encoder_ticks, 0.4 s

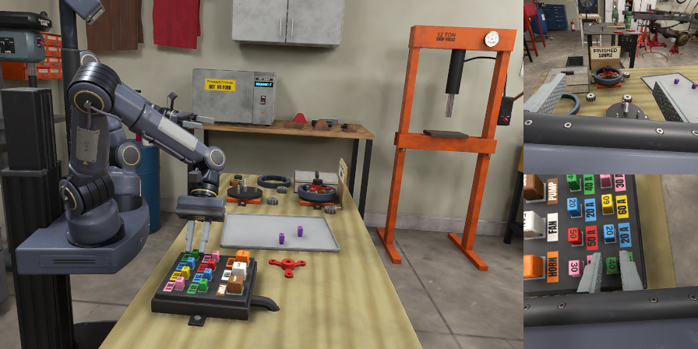R joints 40 19 39 114 108 -80 134, 365 -423 66, -11 -61 -78, -98 18 0, 22. L joints 44 -29 0 140 89 60 49, 361 272 265, 94 -34 -7, -35 -94 -6, 110. Torso joints 409. Base. Camera 411 -1292 472, 11 96 -25, 99 -10 5
2506,2267,2488,3347,3275,1135,3571,22,2549,1720,2043,3641,3066,2734,2607,110,409,0,0,2048

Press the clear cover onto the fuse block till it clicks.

2590,2169,2517,3269,3307,1193,3315,22,2549,1720,2043,3641,3066,2733,2606,110,409,0,0,2048
